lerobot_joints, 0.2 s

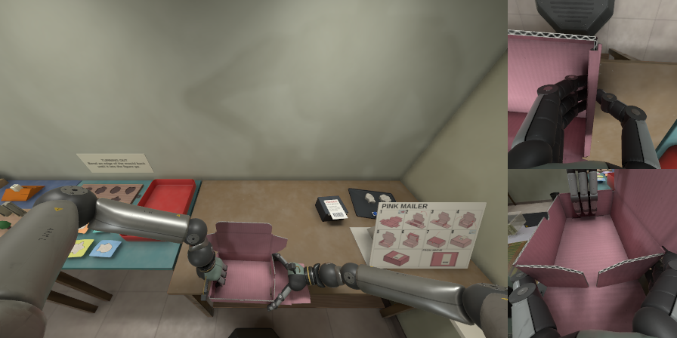R joints 30 51 -89 92 -10 27 115, 355 -58 33, 7 92 -37, 100 -6 2, 126, tips 0 -93 133, 23 96 133, 0 89 136, -23 89 136. L joints 75 34 -121 112 -54 -25 70, 355 154 33, -1 -3 -100, 4 100 -4, 4, tips 0 11 143, 23 -11 145, 0 -11 145, -23 -11 145. Torso joints 868. Base. Head 0 41. Camera 139 -1 803, 75 0 -66, 0 -100 0
{"right_j1.pos": 30.5, "right_j2.pos": 50.7, "right_j3.pos": -88.6, "right_j4.pos": 91.9, "right_j5.pos": -10.0, "right_j6.pos": 27.4, "right_j7.pos": 114.7, "right_grip.pos": 100, "right_thumb_x.pos": 0.0, "right_thumb_y.pos": -92.9, "right_thumb_z.pos": 133.3, "right_index_x.pos": 23.0, "right_index_y.pos": 95.5, "right_index_z.pos": 132.9, "right_middle_x.pos": 0.0, "right_middle_y.pos": 89.2, "right_middle_z.pos": 136.4, "right_ring_x.pos": -23.0, "right_ring_y.pos": 88.6, "right_ring_z.pos": 136.3, "left_j1.pos": 75.0, "left_j2.pos": 34.5, "left_j3.pos": -121.2, "left_j4.pos": 112.4, "left_j5.pos": -54.4, "left_j6.pos": -25.1, "left_j7.pos": 70.3, "left_grip.pos": 3, "left_thumb_x.pos": 0.0, "left_thumb_y.pos": 10.7, "left_thumb_z.pos": 142.6, "left_index_x.pos": 23.0, "left_index_y.pos": -10.8, "left_index_z.pos": 145.0, "left_middle_x.pos": 0.0, "left_middle_y.pos": -10.6, "left_middle_z.pos": 144.8, "left_ring_x.pos": -23.0, "left_ring_y.pos": -10.5, "left_ring_z.pos": 145.3, "t1.pos": 868.5, "forward.pos": 0.0, "left.pos": 0.0, "turn_left.pos": 0.0, "pan.pos": 0.0, "tilt.pos": 41.4}

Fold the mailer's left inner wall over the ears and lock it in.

{"right_j1.pos": 30.3, "right_j2.pos": 50.8, "right_j3.pos": -88.5, "right_j4.pos": 92.1, "right_j5.pos": -9.7, "right_j6.pos": 27.1, "right_j7.pos": 114.8, "right_grip.pos": 100, "right_thumb_x.pos": 0.0, "right_thumb_y.pos": -90.3, "right_thumb_z.pos": 135.0, "right_index_x.pos": 23.0, "right_index_y.pos": 93.6, "right_index_z.pos": 134.1, "right_middle_x.pos": 0.0, "right_middle_y.pos": 89.1, "right_middle_z.pos": 136.2, "right_ring_x.pos": -23.0, "right_ring_y.pos": 88.2, "right_ring_z.pos": 136.5, "left_j1.pos": 75.1, "left_j2.pos": 34.4, "left_j3.pos": -121.2, "left_j4.pos": 112.4, "left_j5.pos": -54.4, "left_j6.pos": -25.1, "left_j7.pos": 70.3, "left_grip.pos": 0, "left_thumb_x.pos": 0.0, "left_thumb_y.pos": -9.3, "left_thumb_z.pos": 132.5, "left_index_x.pos": 23.0, "left_index_y.pos": 1.2, "left_index_z.pos": 140.0, "left_middle_x.pos": 0.0, "left_middle_y.pos": 0.4, "left_middle_z.pos": 139.8, "left_ring_x.pos": -23.0, "left_ring_y.pos": -0.5, "left_ring_z.pos": 141.2, "t1.pos": 868.5, "forward.pos": 0.0, "left.pos": -0.1, "turn_left.pos": 0.0, "pan.pos": 0.0, "tilt.pos": 41.5}
